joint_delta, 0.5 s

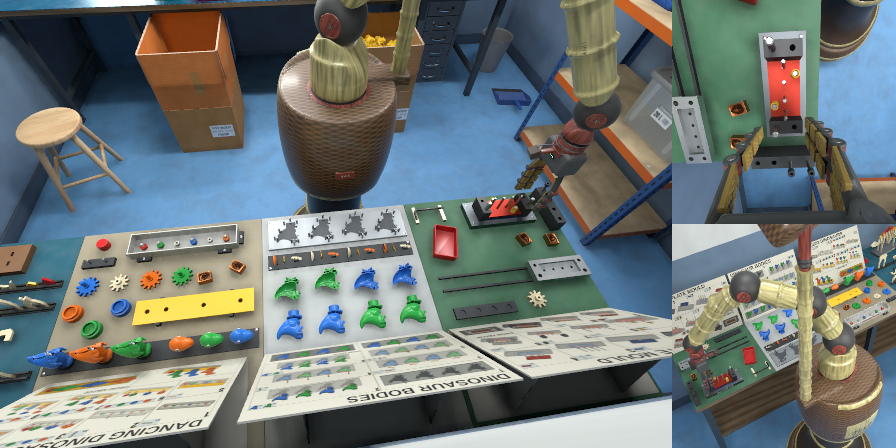R joints -56 30 33 82 0 34 -33, 371 506 89, 1 1 -100, -100 1 -1, 68. Torso joints 278. Base. Camera 877 -134 800, -56 10 -83, 14 99 2

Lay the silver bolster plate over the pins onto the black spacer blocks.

R573579437387504602424504 B500500500
